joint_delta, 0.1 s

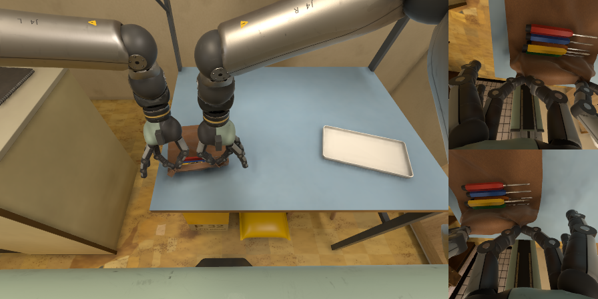R joints 116 6 -117 105 -59 26 -88, 431 18 86, -13 2 -99, 11 -99 -3, 0, tips 0 -13 145, 23 78 145, 0 3 146, -23 77 146. L joints 110 32 -116 110 -71 30 -97, 421 141 83, -32 -8 -94, 14 -99 3, 0, tips 0 12 146, 23 -77 145, 0 -3 147, -23 -78 145. Torso joints 678. Base. Camera 127 1 574, 57 -1 -82, -1 -100 0

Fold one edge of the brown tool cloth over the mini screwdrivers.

R501498499484496519488501t500528484i500500500m500463473r500500500 L503497500489493513491500t500471483i500500500m500537472r500500500 B500500500
